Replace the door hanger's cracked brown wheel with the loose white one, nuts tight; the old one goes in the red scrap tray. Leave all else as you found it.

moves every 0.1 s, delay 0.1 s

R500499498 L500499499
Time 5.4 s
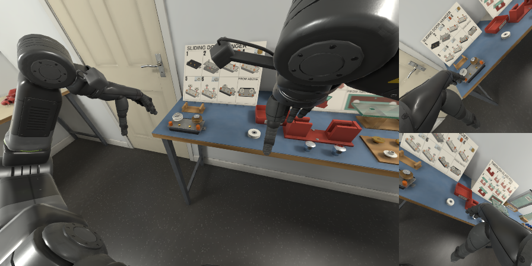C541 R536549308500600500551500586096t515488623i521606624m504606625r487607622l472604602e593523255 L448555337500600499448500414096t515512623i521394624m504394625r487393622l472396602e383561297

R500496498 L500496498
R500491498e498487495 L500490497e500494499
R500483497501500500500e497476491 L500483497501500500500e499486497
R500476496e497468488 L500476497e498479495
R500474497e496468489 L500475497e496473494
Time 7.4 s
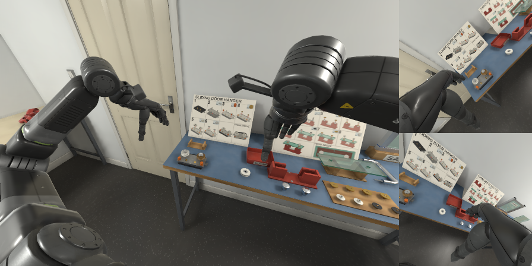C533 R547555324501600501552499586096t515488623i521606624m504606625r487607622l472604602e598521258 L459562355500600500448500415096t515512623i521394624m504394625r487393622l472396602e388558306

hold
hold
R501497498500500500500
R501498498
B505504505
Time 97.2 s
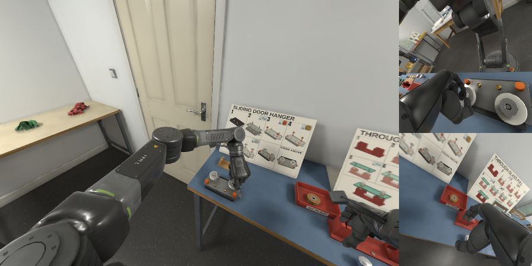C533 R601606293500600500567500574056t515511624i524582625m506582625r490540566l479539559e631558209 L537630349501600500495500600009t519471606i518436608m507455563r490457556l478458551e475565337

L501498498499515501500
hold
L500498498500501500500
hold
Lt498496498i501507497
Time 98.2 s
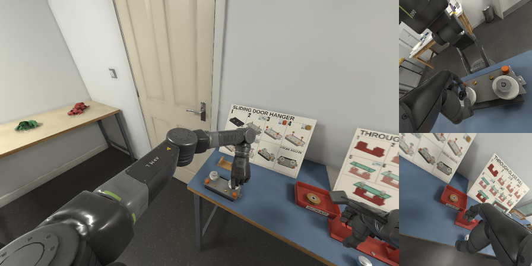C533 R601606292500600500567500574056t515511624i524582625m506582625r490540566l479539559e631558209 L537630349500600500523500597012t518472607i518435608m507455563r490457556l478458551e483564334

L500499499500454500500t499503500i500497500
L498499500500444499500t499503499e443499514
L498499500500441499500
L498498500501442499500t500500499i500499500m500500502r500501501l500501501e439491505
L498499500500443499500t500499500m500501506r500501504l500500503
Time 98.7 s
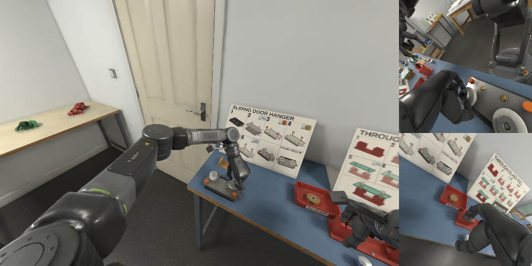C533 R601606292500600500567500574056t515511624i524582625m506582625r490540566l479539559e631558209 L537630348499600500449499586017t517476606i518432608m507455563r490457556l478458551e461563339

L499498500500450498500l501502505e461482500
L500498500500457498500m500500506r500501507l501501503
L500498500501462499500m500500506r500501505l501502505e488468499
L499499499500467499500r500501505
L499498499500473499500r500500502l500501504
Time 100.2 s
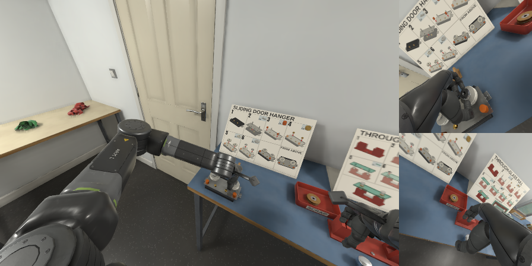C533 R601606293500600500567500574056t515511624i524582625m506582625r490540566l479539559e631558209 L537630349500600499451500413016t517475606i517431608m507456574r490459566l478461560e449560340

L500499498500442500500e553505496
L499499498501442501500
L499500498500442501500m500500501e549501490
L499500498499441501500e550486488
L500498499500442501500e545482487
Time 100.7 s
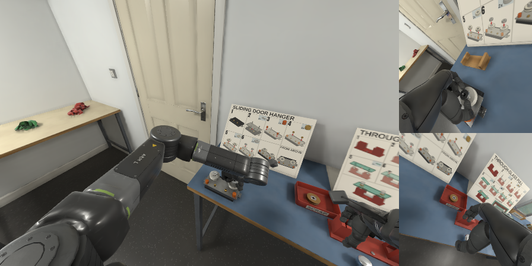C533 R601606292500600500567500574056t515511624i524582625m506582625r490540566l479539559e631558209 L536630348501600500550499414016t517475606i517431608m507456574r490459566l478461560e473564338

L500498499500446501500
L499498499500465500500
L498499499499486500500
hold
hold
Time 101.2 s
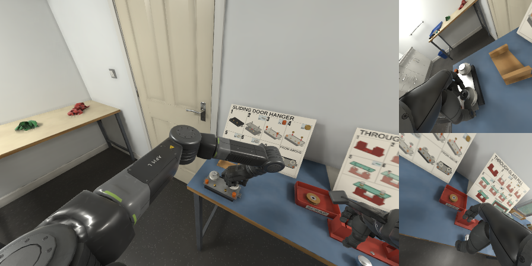C533 R601606292500600500567500574056t515511624i524582625m506582625r490540566l479539559e630558209 L536629348500600500595500469016t517475606i517431608m507456575r490459566l478461560e486561333

hold
Lt500499500
L500499500
hold
hold
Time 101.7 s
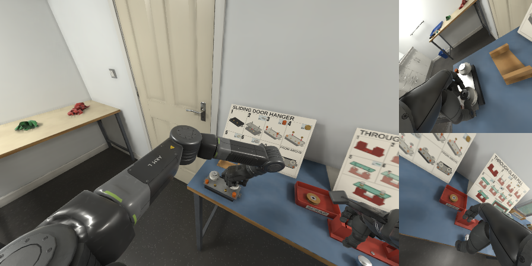C533 R601606292500600500567500574056t515511624i524582625m506582625r490540566l479539559e631558209 L536629348500600500595500469016t517475606i517431608m507456575r490459566l478461560e486562333

hold
L499499499500501500500t500496500i500505500
L499500499500502500500
L499500500500504500500t500496500i500505500
L498499500500509500500t500500499i500502499e496494502
L498499500500525500500t500497498i501504497m500500498r500500498l501499498
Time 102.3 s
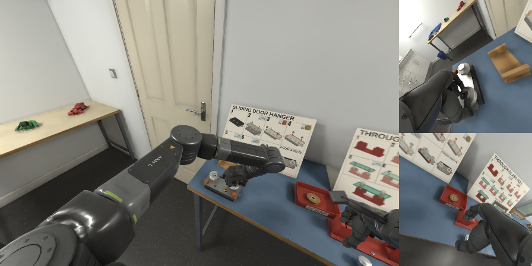C533 R601606292500600500567500574056t515511624i524582625m506582625r490540566l479539559e631558209 L537630348500600500594500465012t517472607i517434609m507456575r490459566l478461560e486561333

L499499500500542499500t500494497i501507496m500500497r500500497
L499499500500551499500l501499497e474482510
L498498500500554500500t500493498i501508497m500500497r500500497l501500497
L499498500500554500500m500500497r500500497
L499499500500553500500m500500497r500500497l500500498e463484508
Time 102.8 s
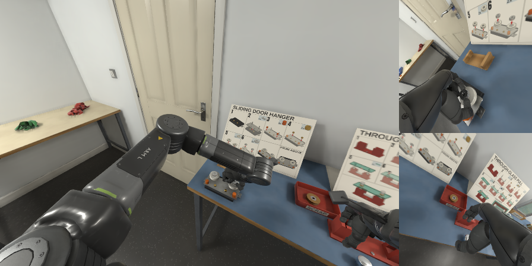C533 R601606292500600500567500574056t515511624i524582625m506582625r490540566l479539559e631558209 L537630348500600500541500409011t517471606i518435607m507456571r490459563l479460556e476554337

L499499500500553500500t500495498i501507498m500500497r500500497l500500498
L499499500500554500500t501494498i501507497m500500497l500500498e458488504
L499499500500554500500m500500497r500499497l500499498
L500499500500553500500m500500497l500499498e461490500
L500500499500551499500i501508497m500500497r500499498l500499498
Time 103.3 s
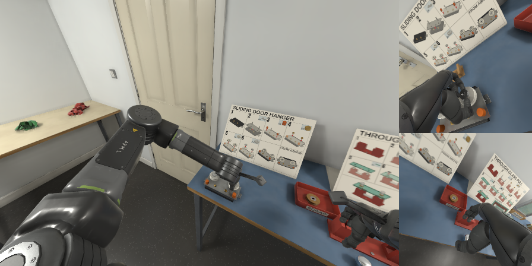C533 R601607293500600500567500574056t515511624i524582625m506582625r490540566l479539559e631558209 L537630349499600500449500414010t518471606i517435608m507456566r490459558l479460553e455548340

Re500502500 L500500498499549500500r499499498e481483497
L499499498499539500500t500493498m500499498l500499499
L500499499500528499500
L500500499500521499500
L499499499500519500500t500494498i501507497r500499499e510486498
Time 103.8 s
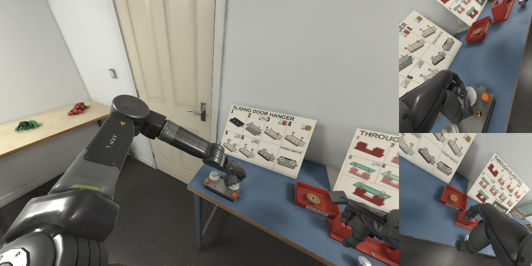C533 R601607293500600500567500574056t515511624i524582625m506582625r490540566l479539559e631559209 L537630349500600500405500470011t517471606i517435608m507455563r490458556l478458551e448538338

L500499499500518500500i501508497e502500500
L500500499500519500500t500496498i501506498e491520503
L500500499500523500500t500497498i501505498e481541504
L500499500500527500500t500496498i501505498e482548503
L499500500500529500500t500495498i501506498e489548501
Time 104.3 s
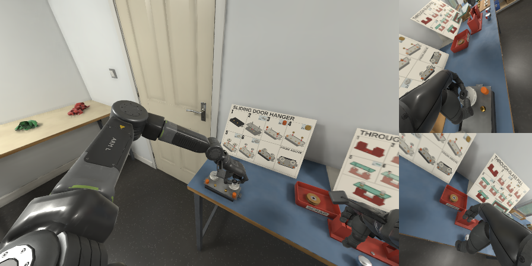C533 R601606293500600500567500574056t515511624i524582625m506582625r490540566l479539559e631559209 L537630349500600500400500502011t518471606i517435608m507455563r490457556l478458551e446544339

L499499499500532500500t500494498i501507497e501543500
L499500499500540501500i501508497
L499500499500549501500t500493498
L499500499500554500500
L499500499500554500500
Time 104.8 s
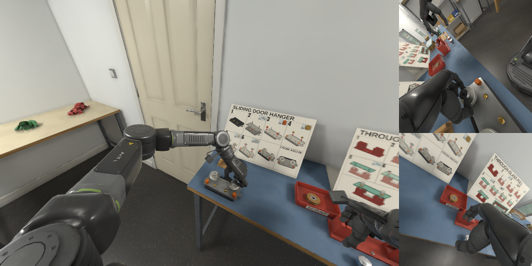C533 R601606293500600500567500574056t515511624i524582625m506582625r490540566l479539559e631558209 L537630349500600500425500567011t518471606i517435608m507455563r490457556l478458551e450563340

L499500499500554500500e558503494
L499500499500554501500
L498499499501555501500e561494487
L498499499501548501500
L498499500501529501500
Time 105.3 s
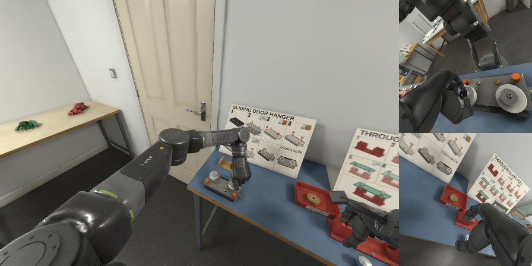C533 R601606292500600500567500574056t515511624i524582625m506582625r490540566l479539559e630558209 L537630348501600499512501599011t517471606i518435608m507455563r490457556l478458551e477566336

hold
Lt500493497i501507497
Lt500496498i501505498
Lt500498499i501503499
L498499500500499500500t500499500i500501500
L498499500500496500500t500501500i499500500
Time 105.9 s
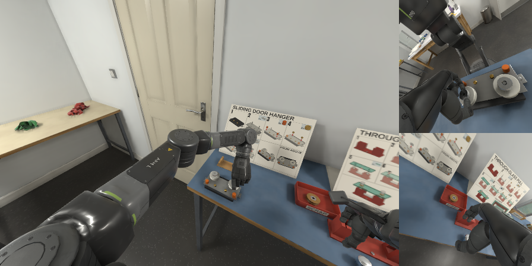C533 R601606292500600500567500574056t515511624i524582625m506582625r490540566l479539559e631558209 L537630348500600500527500596011t517471606i518435608m507455563r490457556l478458551e484565334

L498500500500492500500t500502500i500499500
L498500499500483500500t500503500i500499500
L499500500501466499500t500503500i500498500e467500511
L499499501501450499500
L498499501500443499500i500498500e440498513
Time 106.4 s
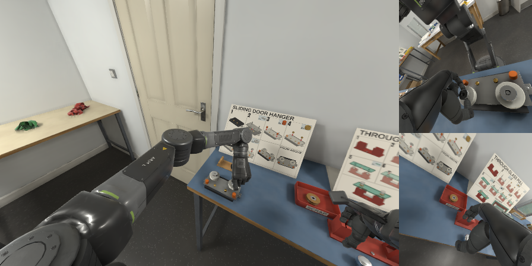C533 R601606292500600500567500574056t515511624i524582625m506582625r490540566l479539559e630558209 L537630348499600500501500600015t517474607i517433608m507455563r490457556l478458551e477565336

L498499500500441499500
L499499499500442499500e442491504
L500498499500444498500i499499500
L500498500500451498500e465479500
L499499500501460499500
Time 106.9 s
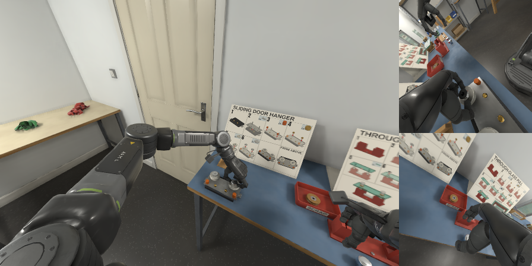C533 R601606292500600500567500574056t515511624i524582625m506582625r490540566l479539559e631558209 L537630349499600500415499553017t517475607i517431608m507455563r490457556l478458551e449562340

L500499500501464499500t500499500m500501502r500501502l500501501
L500499498500468499500e496470499
L499499498500472499500e501472499
L499498498500474500500m500500501l500500501e500485499
L499499498500474500500m500500504r500500502l501501503e497506500
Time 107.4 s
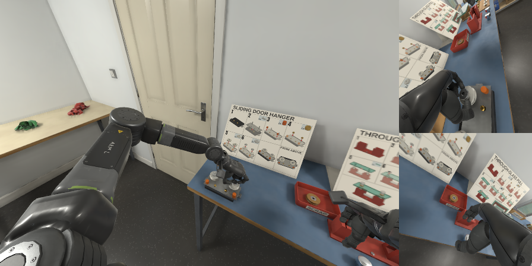C533 R601606293500600500567500574056t515511624i524582625m506582625r490540566l479539559e631558209 L537630349500600500400500493016t517475607i517431608m507456565r490458558l478459552e443548339

L500499499500470500500i500501500l501501502e491523500
L499499500500464499500m500500505r500501504l501502503
L499498502501458499500r500501504
L500499501501452499500m500500503r500501503l500500502
L500498500501446500500r500500502
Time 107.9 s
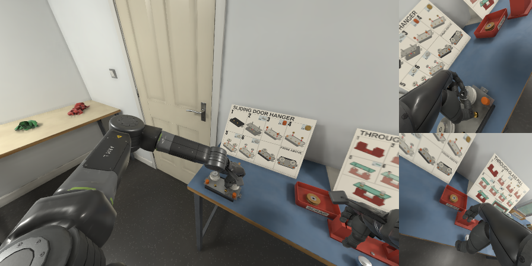C533 R601606293500600500567500574056t515511624i524582625m506582625r490540566l479539559e631558209 L537630349500600499425499433015t517474607i517432608m507456570r490459562l479461556e445558340

L500498499500443500500m500500502r500500502l500500503e545513501
L500499499500441500500m500500502r500500502l501500502
L500499499500441500500e551511496
L499499498500441501500
L499499498500441501500e550507490
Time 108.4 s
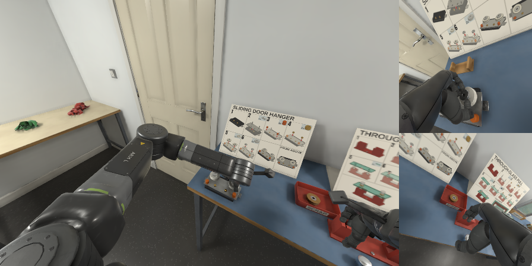C533 R601606293500600500567500574056t515511624i524582625m506582625r490540566l479539559e631558209 L537630349501600499507499400015t517475607i517432608m507456573r490460565l479461558e462563339

L499500498500442501500e549491489
L499499499500442501500e546482488
L499498499499444501500l500500501e540487487
L499498499499460501500e525493490
Lr500500501
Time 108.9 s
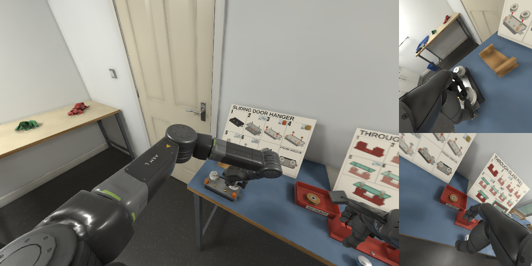C533 R601606293500600500567500574056t515511624i524582625m506582625r490540566l479539559e630558209 L537630348500600500589500455015t517475607i517432608m507456573r490460565l479461558e484561334

L498499499500496500500m500500501
hold
hold
L499499500500501500500t500498500i500502500
L499499500500503500500t500495500i500505500
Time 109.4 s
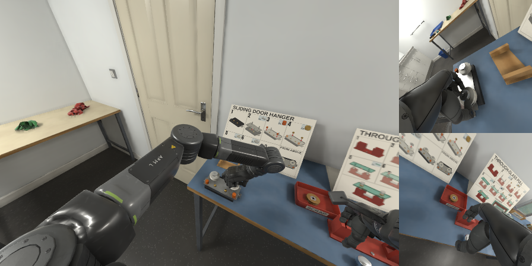C533 R601607293500600500567500574056t515511624i524582625m506582625r490540566l479539559e631558209 L537630348500600500595500470015t517475607i517432608m507456574r490460566l479461559e487561333

L499499500500505500500
L499499500500509499500t500501500i500502500
L499499500500525499500t500499499i500502499
L498499500500542500500t500495497i501505497m500500497r500500497l500500498e480485509
L498499500500551500500t500492497i501508496l501500497
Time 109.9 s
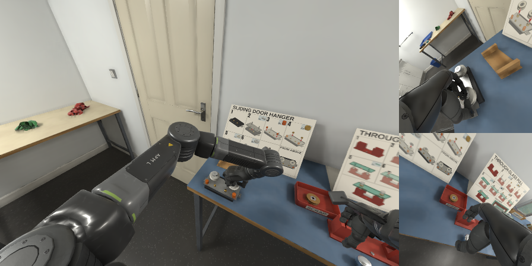C533 R601607292500600500567500574056t515511624i524582625m506582625r490540566l479539559e630558209 L537630348500600500584500445012t517473607i517434608m507456574r490460566l479461559e485559334

L498499500500553500500i501507497m500500497r500500497e470482510
L498498500500554500500t500492497i501507497m500500497r500500497l501499497
L498498500500554500500m500500497r500500497e462483508
L498499500500554500500m500500497l500500498
L498499500500554500500m500500497r500500497l500500498e455489505
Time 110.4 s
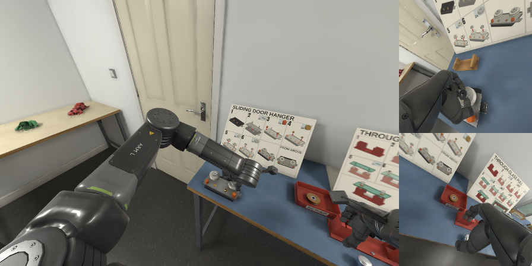C533 R601606292500600500567500574056t515511624i524582625m506582625r490540566l479539559e631558209 L537630348500600500504500400010t518471606i518436607m507456569r490460561l479460555e469550339

Re500497500 L498499501500554500500
L498499501500553500500m500500497r500499497l500499498
L499499501500552499500e467489499
L499500500499550499500i501508497m500500497l500499498
L499499501500538499500
